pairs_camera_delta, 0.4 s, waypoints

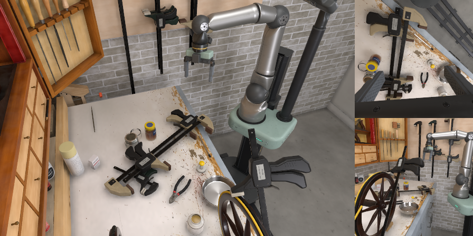R 94 -187 1144, -1 86 52, 90 24 -38, 106. Base. Camera 1012, 0 -73 -69

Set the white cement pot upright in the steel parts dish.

position x=-14 y=+139 z=-45 rotation rx=-10.5 ry=-9.9 rz=-6.8 grip=-3 | base forward=+0 left=+0 turn_left=+0.0
